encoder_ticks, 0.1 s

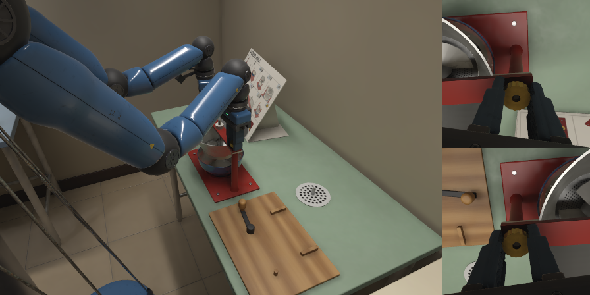R joints -21 29 79 0 -108 27, 565 -28 203, -1 0 -100, 11 99 0, 28. L joints 0 32 73 0 -105 -27, 620 216 201, 1 0 -100, 45 89 0, 29. Torso joints 801. Base. Camera 108 -618 721, 46 67 -58, 82 -58 -2
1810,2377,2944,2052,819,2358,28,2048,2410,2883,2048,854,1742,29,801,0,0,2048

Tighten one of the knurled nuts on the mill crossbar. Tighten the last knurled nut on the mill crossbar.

1812,2381,2936,2053,824,2687,0,2044,2412,2880,2042,853,1415,0,801,0,0,2048
